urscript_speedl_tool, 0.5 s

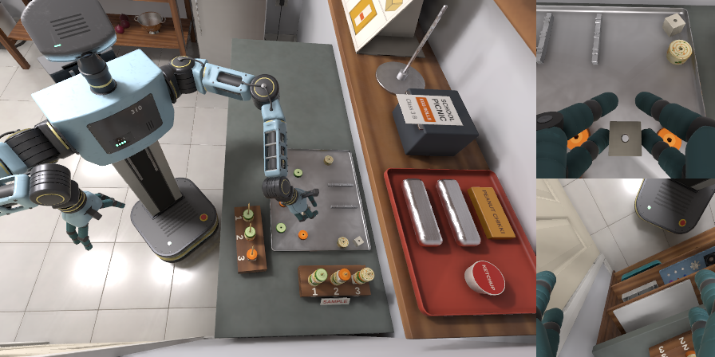R -399 754 262, 0 100 0, 41 0 91, 112, tips 19 -66 131, 19 66 131, -19 66 131, -19 -66 131. L 229 914 388, 64 77 2, 3 0 -100, 13, tips 19 15 131, 19 -14 130, -19 -20 131, -19 20 131. Base. Camera 1027, 7 87 48, 100 -8 0

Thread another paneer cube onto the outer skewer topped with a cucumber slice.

speedl(in_tool([0.000, 0.001, 0.000, 0.00, 0.00, 0.00]), a=5) # right
rq_move(0) # right
set_thumb([0.000, 0.000, 0.000]) # right
set_index([0.000, 0.000, 0.000]) # right
set_middle([0.000, 0.000, 0.000]) # right
set_ring([0.000, 0.000, 0.000]) # right
speedl(in_tool([-0.017, -0.001, -0.204, 0.04, 0.00, -0.06]), a=5) # left
rq_move(225) # left
set_thumb([0.000, 0.000, 0.000]) # left
set_index([0.000, 0.000, 0.000]) # left
set_middle([0.000, 0.000, 0.000]) # left
set_ring([0.000, 0.000, 0.000]) # left
set_base([0.000, 0.000, 0.000])
